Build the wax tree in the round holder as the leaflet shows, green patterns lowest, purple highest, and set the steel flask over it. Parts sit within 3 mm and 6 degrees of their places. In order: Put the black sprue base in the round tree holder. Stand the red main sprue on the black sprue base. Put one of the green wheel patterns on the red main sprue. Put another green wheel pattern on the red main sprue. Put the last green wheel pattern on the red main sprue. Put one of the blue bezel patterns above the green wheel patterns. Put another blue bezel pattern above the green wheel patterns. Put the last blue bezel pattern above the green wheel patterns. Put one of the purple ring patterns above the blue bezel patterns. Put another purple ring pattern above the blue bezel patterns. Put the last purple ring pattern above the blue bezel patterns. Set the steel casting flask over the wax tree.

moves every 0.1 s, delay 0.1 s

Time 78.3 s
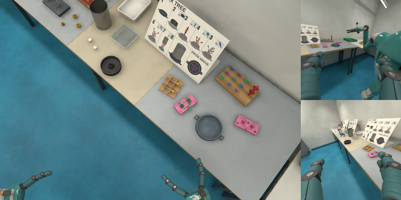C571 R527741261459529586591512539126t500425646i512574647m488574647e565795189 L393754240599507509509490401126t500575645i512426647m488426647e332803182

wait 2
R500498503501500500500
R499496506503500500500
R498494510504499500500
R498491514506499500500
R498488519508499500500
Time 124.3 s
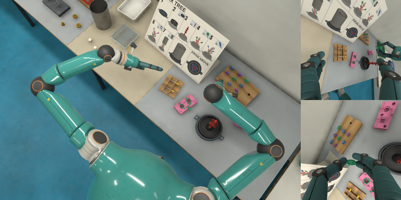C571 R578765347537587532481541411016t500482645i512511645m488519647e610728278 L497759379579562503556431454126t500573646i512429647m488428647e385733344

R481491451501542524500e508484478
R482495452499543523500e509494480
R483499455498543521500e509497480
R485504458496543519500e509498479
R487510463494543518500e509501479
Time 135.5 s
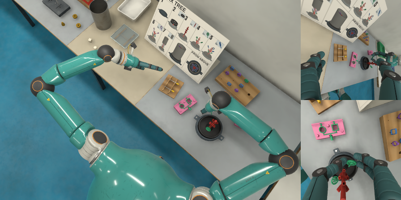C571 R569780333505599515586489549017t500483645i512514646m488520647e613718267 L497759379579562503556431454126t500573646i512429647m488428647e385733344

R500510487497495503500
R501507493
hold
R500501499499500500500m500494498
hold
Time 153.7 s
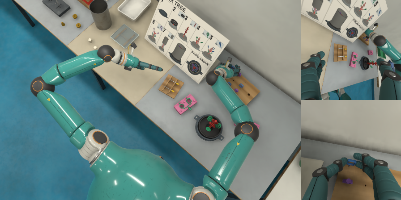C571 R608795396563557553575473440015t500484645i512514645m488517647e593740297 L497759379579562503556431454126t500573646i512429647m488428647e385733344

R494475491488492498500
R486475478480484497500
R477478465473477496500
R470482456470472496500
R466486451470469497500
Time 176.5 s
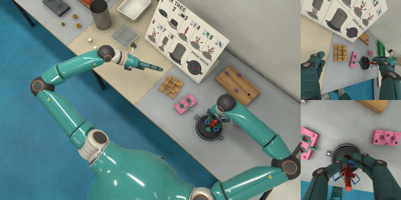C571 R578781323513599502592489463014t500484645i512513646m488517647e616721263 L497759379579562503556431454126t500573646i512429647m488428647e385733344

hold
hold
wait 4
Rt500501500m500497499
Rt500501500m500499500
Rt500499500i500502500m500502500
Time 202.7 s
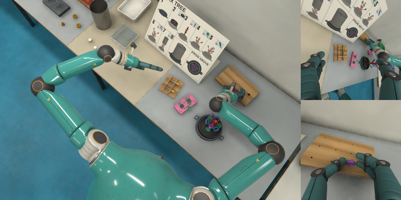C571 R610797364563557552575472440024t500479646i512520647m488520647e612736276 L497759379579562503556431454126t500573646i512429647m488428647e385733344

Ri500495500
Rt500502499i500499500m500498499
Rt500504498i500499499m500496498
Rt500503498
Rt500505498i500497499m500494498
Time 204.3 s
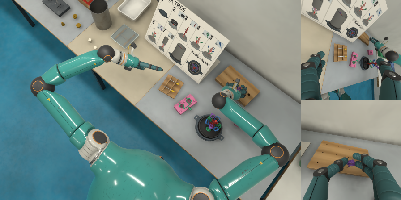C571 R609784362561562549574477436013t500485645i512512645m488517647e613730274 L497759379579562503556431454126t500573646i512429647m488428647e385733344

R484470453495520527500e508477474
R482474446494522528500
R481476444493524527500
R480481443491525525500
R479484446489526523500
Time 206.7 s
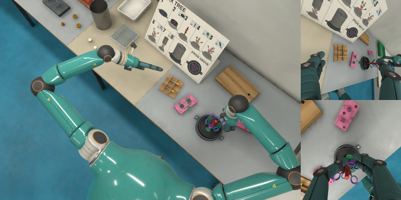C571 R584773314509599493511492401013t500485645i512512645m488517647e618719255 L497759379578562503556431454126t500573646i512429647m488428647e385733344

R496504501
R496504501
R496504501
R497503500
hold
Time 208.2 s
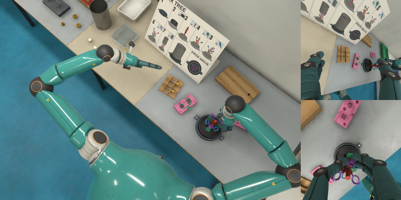C571 R582775315509599493511492401013t500484645i512512645m488517647e618719257 L494759383575565510562435455126t500575646i512426647m488426647e384731343

R503493500t500496500i500504500m500504500 L464496546509487510500i500501500
R508484499i500504500m500503500 L462495548509487510500
R512477499504501500500t500497500i500504501m500501500 L461495549509487509500
R515473501509502500500i500504501 L461495549509487509500
R521468510519504501500 L462495548509488509500
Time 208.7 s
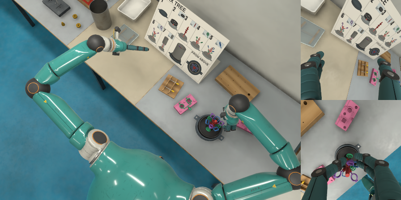C571 R585769315509600495510495401021t500480645i512516646m488521647e618718254 L475757407558572537581454463126t500575646i512427647m488426647e383728340

R528465520528507502500t500499500 L462495549509488509500
R532465526534509503500 L462496550509488509500
R531468529535509505500i500501500 L462496550509488509500
R528472529534507506500 L462497549509487509500
R525476526531506506500 L462498550510487509500
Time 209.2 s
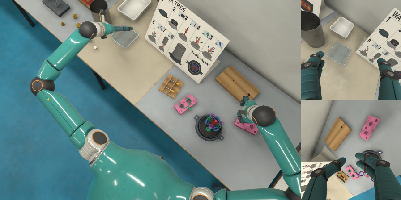C571 R598751326507590543497543410024t500479645i512519646m488521647e621718234 L453754434536572559593473476126t500575646i512426647m488426647e386732345

R519482519525504505500 L463500549510487509500e514507513
R514487514520503505500 L464501548510487509500
R509492509515502504500 L468503544510488509500
R505496505510501502500 L473508538509488509500
R502499502505501501500 L480512528508490508500
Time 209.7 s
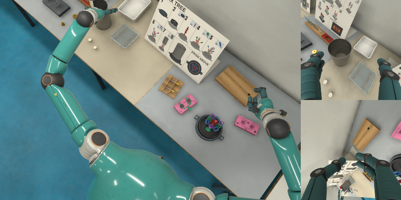C571 R608742337504565576485576436024t500479645i512520646m488521647e622720221 L433754460509565576600491496126t500575646i512426647m488426647e394736352

L487516519507492506500
L494516510505495503500
L499514503
L500508500
hold
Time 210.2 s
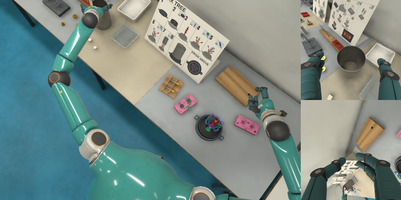C571 R608741337504561579484578440024t500479645i512520646m488521647e621720220 L426761469494557582600500507126t500575646i512426647m488426647e398741355

hold
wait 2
L501508504500500501500t500491500i500508500m500509500
L502517509t500494502i500503501m500503501
L501524513t500487504i500509503m500510503
L500527515t500498499i500502499m500502499
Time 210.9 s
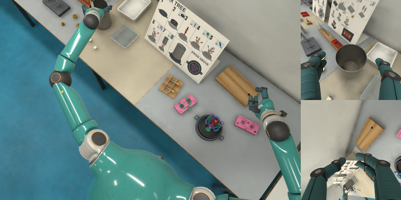C571 R608741337504561579484578440024t500479645i512520646m488521647e621720220 L426765471494557582600500507121t500569647i512432648m488432648e399743356

L499525514t500501498i500501499m500501499
L499520512t500503497i500499498m500498498
L499514509t500499499i500501499m500501499
L500509505t500498499
L500504502t500493501i500504501m500504501
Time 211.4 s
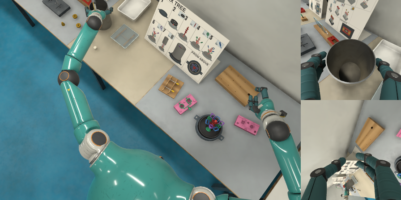C571 R608742337504562579484578440024t500479645i512520646m488521647e621720220 L426777478494557582600500507116t500567646i512434647m488434647e406749359

Lt500481502i500514502m500513502
Lt500497501i500503500m500502500
L500500500t500491501i500508501m500508501
Lt500505499i500497499m500497499
Lt500494500i500505500m500505500
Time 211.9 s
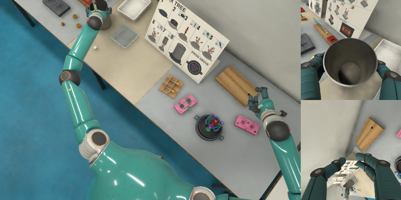C571 R608741337504561579484578440024t500479645i512520646m488521647e621720220 L426778478494557582600500507099t500557647i512442648m488442648e406749360

Lt500485501i500512501m500511501
Lt500478499i500518500m500517500
Lt500478499i500518500m500517500
Lt500478499m500517500
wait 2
L500498500
L500493500
L500485500
L501474498500501500500
L505468494500503500500
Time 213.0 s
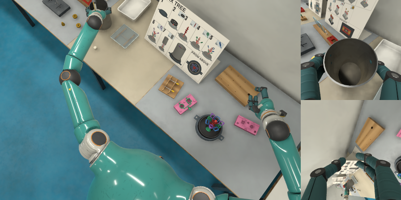C571 R608742338504562579484578440024t500479645i512520646m488521647e621720220 L426777479494558581600500507095t500556646i512444648m488444648e407748360

L515469482500507500500
R500500499 L525474470500511500500
L533479461500513499500
L538483456500513499500
L541484453500513500500
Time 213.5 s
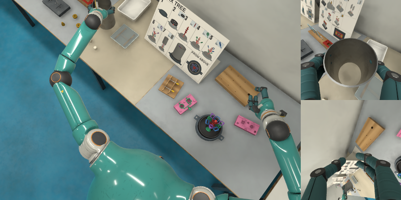C571 R608741337504561579484578440024t500479645i512520646m488521647e621720220 L435763467505558581600500493095t500556646i512444647m488444648e398742355

L541485453500512500500
L541486453500511499500
L541488453499511499500
L542488453499512500500
L543487453500511500500
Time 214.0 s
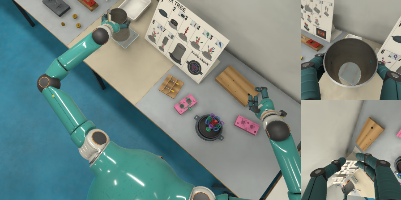C571 R608741337504562579484578440024t500479645i512520646m488521647e621720220 L458757443523558578596500472095t500556646i512444647m488444648e389735348

L542487453500511499500
L542488453500511499500e503497502
L542489453500511499500e508499506
L543489453500510500500e512501510
L542489453500510500500
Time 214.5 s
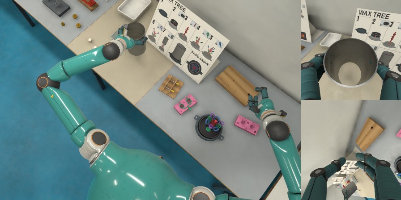C571 R608742337504562579484578440024t500479645i512520646m488521647e621720220 L480752418538558572588500453095t500556646i512444647m488444648e390734349

L542490453500511500500
L542489453500511499500
L542489453500510499500
L542490453500510500500
L542491454499510500500e540499518
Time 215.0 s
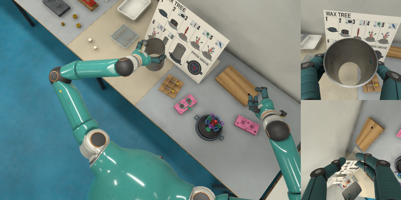C571 R608741337504562579484578440024t500479645i512520646m488521647e621720220 L503747392551557564578500438095t500556646i512444647m488444648e403737358

L542490453499511500500
L541490453500511500500
L541490453500511500500
L541491454500510500500
L541490454500510499500
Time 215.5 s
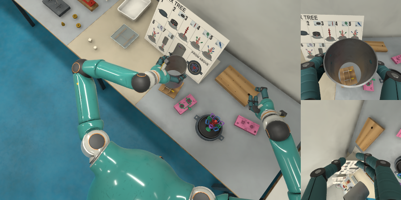C571 R608741337504562579484578440024t500479645i512520646m488521647e621721220 L526743367562558553565500424095t500556646i512444647m488444648e427736366

L541490453500511499500
L541490453500512500500
L541490454500512500500
L541491454500512500500
L540491455500512499500
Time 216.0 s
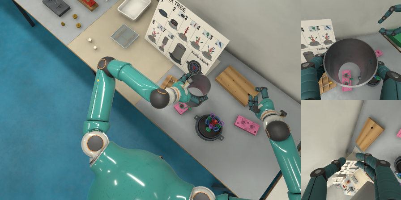C571 R608741337504562579484578440024t500479645i512520646m488521647e621721220 L549738343571558539548500412095t500556646i512444647m488444648e455732365

L536491459500511499500
L531491464500511500500
L525492471500510500500
L520494477500509499500
L513495485500507499500
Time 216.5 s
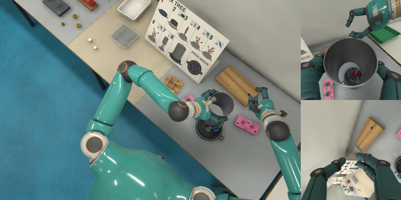C571 R608741337504562579484578440024t500479645i512520646m488521647e621721220 L566735323577558525531500405095t500556646i512444647m488444648e475728358

L507496491500505500500
L502497496500503500500
hold
hold
hold
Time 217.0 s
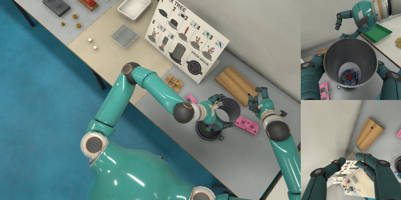C571 R608742337504562579484578440024t500479645i512520646m488521647e621721220 L572734317580558518522500402095t500556646i512444647m488444648e478728357

hold
hold
hold
L499505499
L498513497501500500500
L498518497
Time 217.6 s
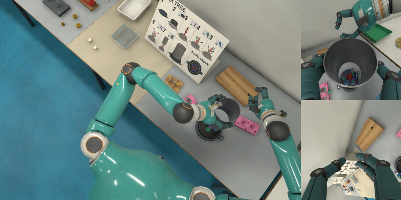C571 R608741337504561579484578440024t500479645i512520646m488521647e621721220 L572735317580558518522500402095t500556646i512444647m488444648e478729357

L498520497
L498526498
L499532499
L499535500
L499534499
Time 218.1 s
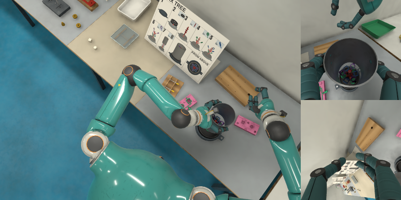C571 R608742337504562579484578440024t500479645i512520646m488521647e621721220 L571750316580558518522501402095t500556646i512444647m488444648e478737359

L499531499
L500527500
L500520500
L499513499
L499505499
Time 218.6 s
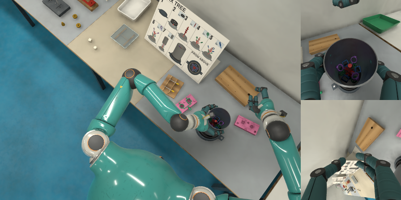C571 R608742337504562579484578440024t500479645i512520646m488521647e621721220 L571765316580558518522500402095t500556646i512444647m488444648e476747359

hold
hold
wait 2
L499499500
L499501501
L499504502
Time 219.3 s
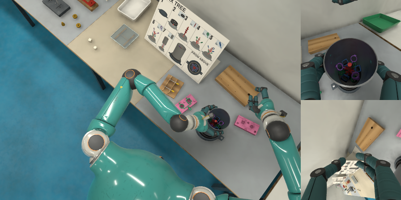C571 R608741337504562579484578440024t500479645i512520646m488521647e621721220 L571766316580558518522500402095t500556646i512444647m488444648e476749359

L500504501
L500504500
L499504499
L499504499
L499504500
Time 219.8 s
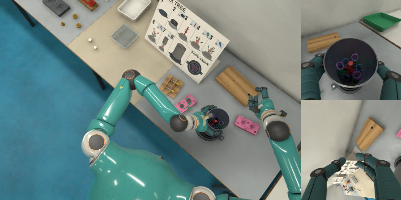C571 R608742337504562579484578440024t500479645i512520646m488521647e621721220 L571769316580558518522501402095t500556646i512444647m488444648e476751360

L499504500
L499504500
L500504500
L500504499
L499504499
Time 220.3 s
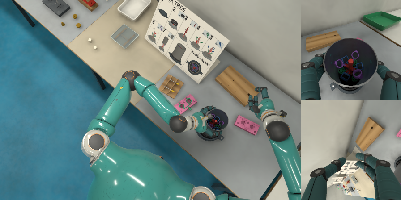C571 R608742337504562579484578440024t500479645i512520646m488521647e621721220 L571772317580558518522501402095t500556646i512444647m488444648e475753360

L499504500
L499504500
L499502500
L499501500
L499498500
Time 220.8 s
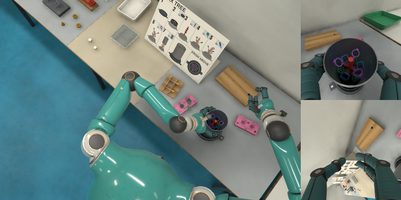C571 R608741337504561579484578440024t500479645i512520646m488521647e621721220 L571775317580557518522500402095t500556646i512444647m488444648e475755360

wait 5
L500500500t500487501i500510501m500510501
Lt500498500i500502500m500502500
Lt500501500i500499500m500499500
Lt500502500i500497500m500497500
Lt500503500i500496500m500496500
Lt500508500i500493500m500493500
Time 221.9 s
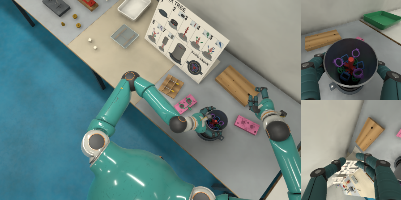C571 R608741337504561579484578440024t500479645i512520646m488521647e621721220 L571775317580558518522500402098t500558646i512443647m488442647e475755360

Lt500515499i500489500m500487499
Lt500512500i500488500m500488500
Li500491499m500492499
Lt500504500m500497500
hold
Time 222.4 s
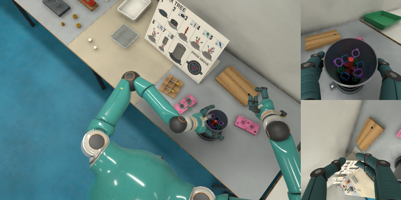C571 R608741337504562579484578440024t500479645i512520646m488521647e621721220 L571775317580558518522501402126t500573646i512428647m488427647e475754360

Li500499500
hold
hold
L499496499
L497485499
L494471499
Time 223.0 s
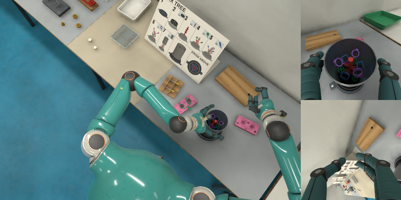C571 R608742337504562579484578440024t500479645i512520646m488521647e621721220 L571773316579558518522501402126t500576646i512426647m488426647e475754360

L492459498
L491451497
L494449498
L496452499
L497460499
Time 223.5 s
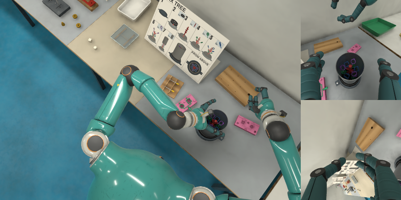C571 R608741337504561579484578440024t500479645i512520646m488521647e621721220 L567750315580558518522501402126t500576646i512426647m488426647e475740360

L498469500
L499479500
L500487500
hold
hold
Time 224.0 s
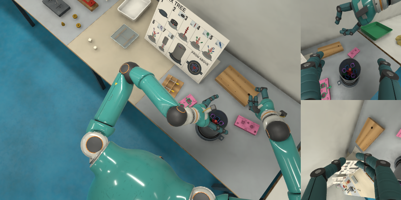C571 R608741337504561579484578440024t500479645i512520646m488521647e621721220 L566737315580558518522501402126t500576646i512426647m488426647e476730359

hold
L500500500
hold
hold
hold
